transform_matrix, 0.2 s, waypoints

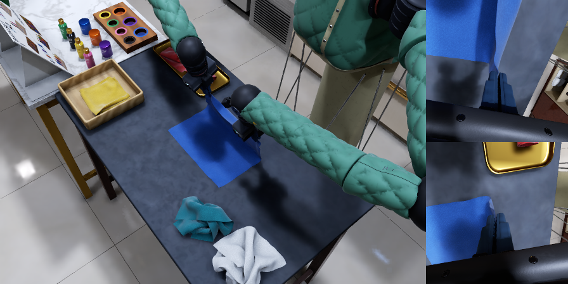R 529 -99 111, -26 -3 -96, -94 -21 26, 2. L 504 160 128, -26 -3 -96, -96 -11 27, 2. Base. Camera 992 712 1104, -30 -50 -81, -86 51 0
right matrix: 0.211 -0.941 -0.263 0.529 -0.977 -0.211 -0.031 -0.099 -0.026 0.263 -0.964 0.111; gripper: 0.002
left matrix: 0.115 -0.958 -0.264 0.504 -0.993 -0.111 -0.030 0.160 -0.001 0.265 -0.964 0.128; gripper: 0.002
base: 0.000 0.000 0.000

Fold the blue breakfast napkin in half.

right matrix: 0.194 -0.938 -0.287 0.552 -0.981 -0.193 -0.032 -0.097 -0.025 0.288 -0.957 0.103; gripper: 0.004
left matrix: 0.115 -0.952 -0.284 0.529 -0.993 -0.110 -0.033 0.162 0.000 0.286 -0.958 0.118; gripper: 0.000
